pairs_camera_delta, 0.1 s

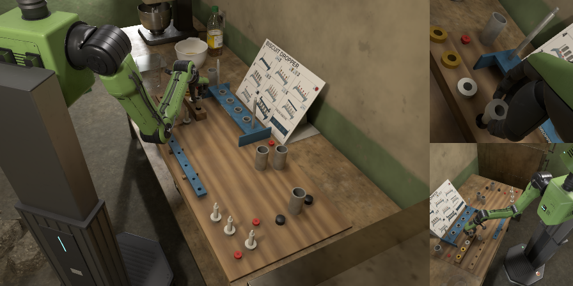R -73 -196 1512, 0 75 66, 53 -56 63, 27, tips 15 25 124, 24 67 125, 6 68 125, -10 43 55. Base. Camera 969, 0 -75 -66

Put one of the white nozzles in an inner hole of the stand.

position x=+2 y=-1 z=+0 rotation rx=+0.0 ry=+0.4 rz=+0.3 grip=-15 thumb thumb_x=+1 thumb_y=+15 thumb_z=-4 index index_x=-1 index_y=-8 index_z=-2 middle middle_x=+0 middle_y=-6 middle_z=-2 ring ring_x=-1 ring_y=+0 ring_z=+0 | base forward=+0 left=+0 turn_left=+0.0
